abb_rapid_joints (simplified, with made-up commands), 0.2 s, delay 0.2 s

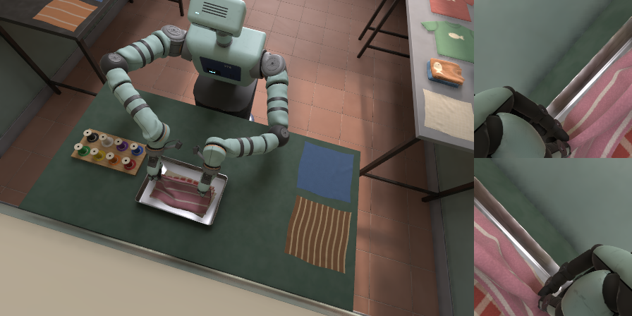R joints 117 49 -97 86 -128 71 -126, 680 -95 873, 0 0 -100, 100 -3 0, 0, tips 14 40 101, 18 47 104, 2 42 103. L joints 86 38 -44 83 76 -104 82, 685 96 873, 0 0 -100, -100 3 0, 0, tips 14 -35 102, 18 -45 104, 7 -43 103. Torso joints 119. Base. Camera 925 224 1754, -42 -4 -91, -26 96 8
T_ROB_R: MoveAbsJ [117.5,49.1,-96.7,85.5,-128.4,70.5,-126.1], v10, fine, tool0;
T_ROB_R: g_MoveTo 0.0;
T_ROB_R: Set_thumb [13.7,40.2,101.4];
T_ROB_R: Set_index [17.8,47.1,104.4];
T_ROB_R: Set_middle [1.7,41.5,102.5];
T_ROB_L: MoveAbsJ [85.9,38.4,-44.1,83.4,75.9,-103.6,82.2], v10, fine, tool0;
T_ROB_L: g_MoveTo 0.0;
T_ROB_L: Set_thumb [13.9,-35.3,102.4];
T_ROB_L: Set_index [18.2,-45.4,104.2];
T_ROB_L: Set_middle [6.6,-42.9,102.9];
Set_torso [119.1];
Set_base [0.0,0.0,0.0];

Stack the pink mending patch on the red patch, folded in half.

T_ROB_R: MoveAbsJ [115.8,50.4,-97.8,91.7,-132.8,70.5,-119.7], v150, fine, tool0;
T_ROB_R: Set_thumb [18.1,68.3,82.3];
T_ROB_R: Set_index [16.2,23.4,91.2];
T_ROB_R: Set_middle [3.8,34.4,98.4];
T_ROB_L: MoveAbsJ [81.8,39.7,-45.0,89.5,74.6,-104.0,86.0], v150, fine, tool0;
T_ROB_L: Set_thumb [18.3,-66.7,81.8];
T_ROB_L: Set_index [15.9,-22.6,90.9];
T_ROB_L: Set_middle [4.4,-35.0,98.1];
